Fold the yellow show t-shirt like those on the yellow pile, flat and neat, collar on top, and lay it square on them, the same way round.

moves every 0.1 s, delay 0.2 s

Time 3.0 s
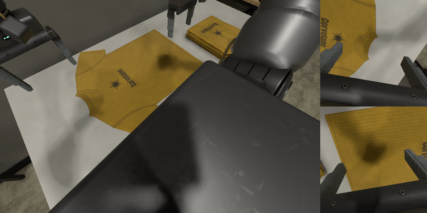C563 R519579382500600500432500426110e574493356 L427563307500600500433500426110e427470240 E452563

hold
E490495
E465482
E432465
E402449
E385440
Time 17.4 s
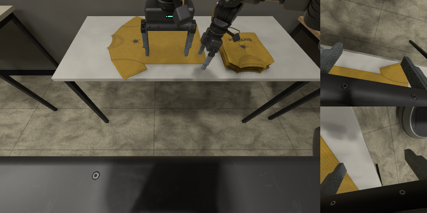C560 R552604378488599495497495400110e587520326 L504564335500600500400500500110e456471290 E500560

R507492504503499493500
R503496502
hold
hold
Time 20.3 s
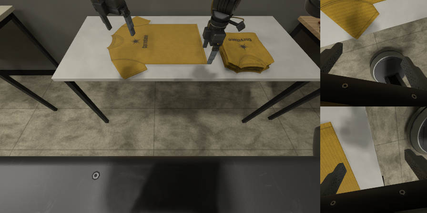C560 R556600380500600500500500400110e583517326 L451575383512599512598490482110e418495315 E500560

L445524507493446497500e476521506
L447524503493448498500
L449524500493451499500
L452523497493454500500
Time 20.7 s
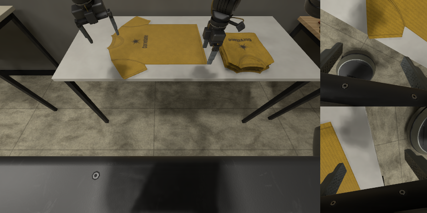C560 R556600380500600500500500400110e583517326 L432583386509599510587488547110e407504318 E500560

L456522495494457501500e484517502
L460520493495461501500e485514501
L464518492496466502500e486513500
L469516492496471502500e489512500
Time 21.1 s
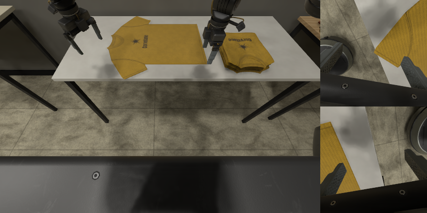C560 R556600380500600500500500400110e583517326 L414593384504600505544494589110e400511319 E500560

L474513493497475502500
L479510494497479501500
L484508494498485501500
L489505496499490501500
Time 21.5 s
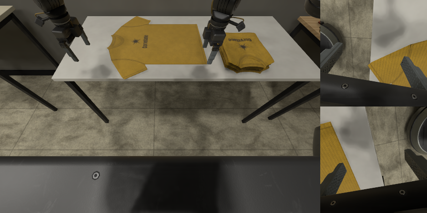C560 R556600380500600500500500400110e583517326 L403598382501600501509499600110e396516319 E500560

L495502498
L499501499500498500500
hold
L500500500
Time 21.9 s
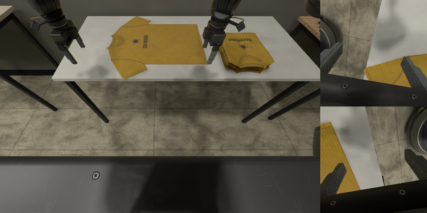C560 R556600380500600500500500400110e583517326 L400600381500600500500500600110e395517319 E500560

hold
hold
B506500496
B516500489
B529499481
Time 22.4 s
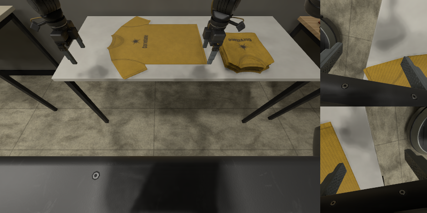C560 R556600380500600500500500400110e583517326 L400600381500600500500500600110e395517320 E500560

B541499473
R503503504 L503502505 B550499467
R502502502 B557498463
B562498458
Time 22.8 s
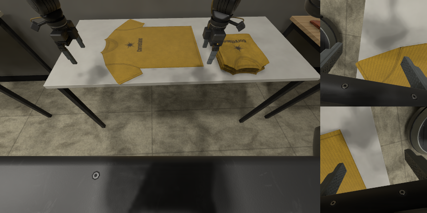C560 R556599381500600501500501400110e585517328 L400599381500600501500499600110e396517324 E500560

B563498458
B562498459
B558498462
B551498466
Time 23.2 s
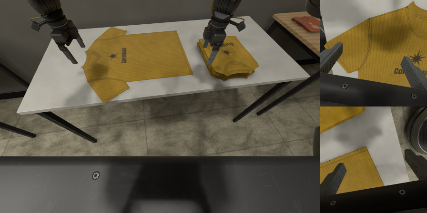C560 R556600380500600500500500400110e585517328 L400600381500600500500500600110e396517324 E500560

B540499473
B530499481
L499498496 B517499490
R498497497 L498499496 B508500498
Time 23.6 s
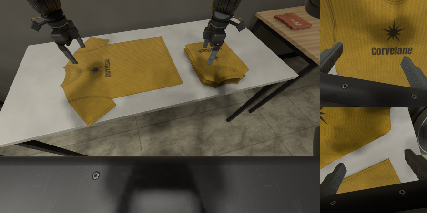C560 R556600380500600500500500400110e584516326 L400600380500600500500500600110e395517320 E500560

B511500507
L498498498 B522500515
L499501503 B535500523
R499505507 L499505506 B545501532
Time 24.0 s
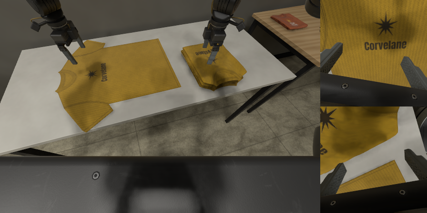C560 R556599381500600501500501400110e583517330 L400599381500600501500499600110e394517322 E500560

L499504504499500500500 B553502538
B560502541
B562502540
B562502542
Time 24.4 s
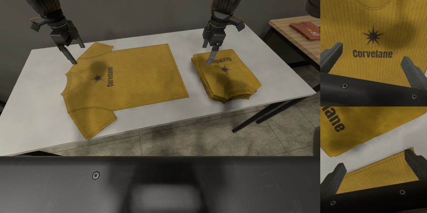C560 R556600380500600500500500400110e581517330 L399600380500600500500500600110e393517320 E500560

B559502540
B554502536
B546501530
B535501524
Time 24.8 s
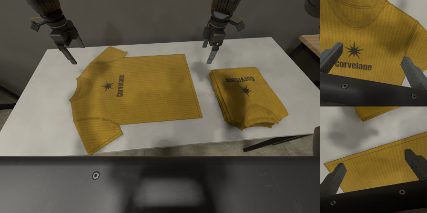C560 R556600380500600500500500400110e583517325 L400600380500600500500500600110e394517318 E500560

B523501516
R502498496 L502497497 B511500508
hold
hold
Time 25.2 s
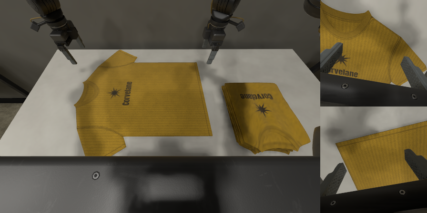C560 R556600380500600500500500400110e583516325 L400600380500600500500500600110e395517318 E500560

R501499499
hold
hold
hold
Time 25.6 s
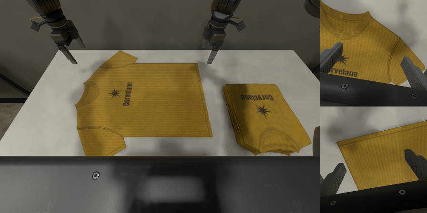C560 R556599380500600500500500400110e583517326 L400599380500600500500500600110e394517319 E500560

hold
R500510502500500500486 L500510502500500500486
R500523506500500500473 L500523505500500500473
R499539510 L499539509
